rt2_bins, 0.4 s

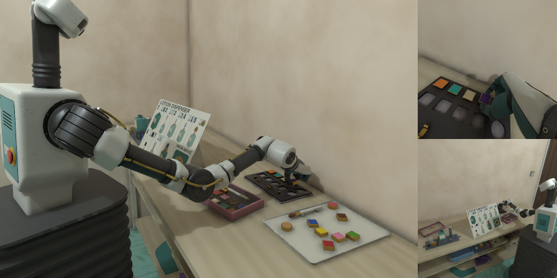R 751 -315 35, 26 29 -92, 94 -31 17, 12, tips 15 30 124, 15 69 125, 7 44 65, -10 42 57, -22 41 52. Base. Camera -221 -853 534, 67 68 -30, 72 -70 1

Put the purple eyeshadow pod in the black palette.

0 127 130 125 127 127 128 255 128 128 128 128 128 128 128 128 128 128 128 128 128 128 128 128 128 128
